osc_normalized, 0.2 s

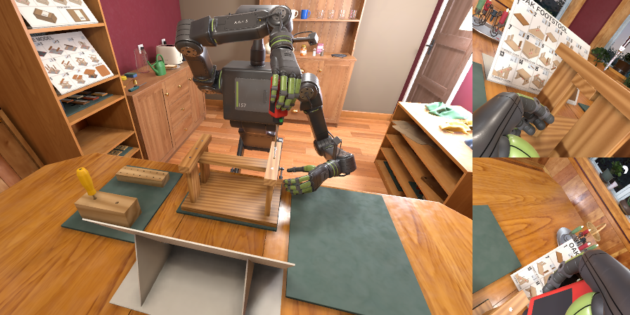R 425 144 1169, 13 -11 -99, 90 43 7, 35, tips 4 20 123, 22 68 125, 5 72 126, -13 77 122, -27 67 109. L 376 192 878, -5 -96 -28, -99 8 -11, 75, tips 15 -2 124, 21 -92 125, 4 -91 125, -13 -92 122, -28 -94 108. Base. Camera 1055 164 1397, -81 -20 -56, -24 97 0

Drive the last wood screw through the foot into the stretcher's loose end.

[0.001, -0.002, -0.028, 0.000, 0.000, 0.000, 0.57, 0.000, 0.000, 0.000, 0.000, 0.000, 0.000, 0.000, 0.000, 0.000, 0.000, 0.000, 0.000, 0.000, 0.000, 0.000, 0.000, 0.000, 0.000, 0.000, 0.000, 0.000, -0.56, 0.000, 0.000, 0.000, 0.000, 0.000, 0.000, 0.000, 0.000, 0.000, 0.000, 0.000, 0.000, 0.000, 0.000, 0.000, 0.000, 0.000, 0.000]
